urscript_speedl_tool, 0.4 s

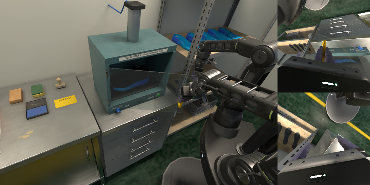R 432 633 877, 0 100 0, -26 0 -96, 110. L 276 550 591, -6 87 49, -99 0 -11, 12. Camera 740, 5 66 75, 100 -8 0

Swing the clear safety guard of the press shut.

speedl(in_tool([-0.001, -0.001, 0.001, 0.00, 0.00, 0.00]), a=5) # right
rq_move(0) # right
speedl(in_tool([-0.211, -0.023, 0.119, -0.08, -0.01, -0.17]), a=5) # left
rq_move(234) # left
